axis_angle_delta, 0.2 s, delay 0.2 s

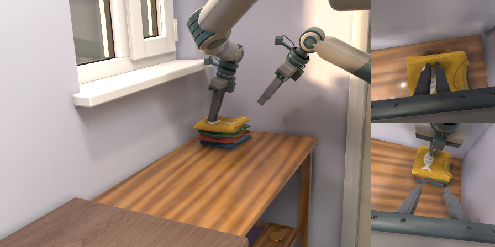R 479 -135 961, 62 12 -78, 30 -95 9, 58. L 672 -69 874, 31 10 -94, 30 -95 0, 12. Base. Camera -388 1034 1285, 71 -65 -27, -68 -73 -5

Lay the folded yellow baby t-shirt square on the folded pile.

right position: -0.9 1.3 0.6; rotation: 0.72 0.70 0.03 0.7
left position: 0.1 -0.2 -0.1; rotation: -0.65 -0.67 -0.37 0.1
base: 0.0 0.0 0.0
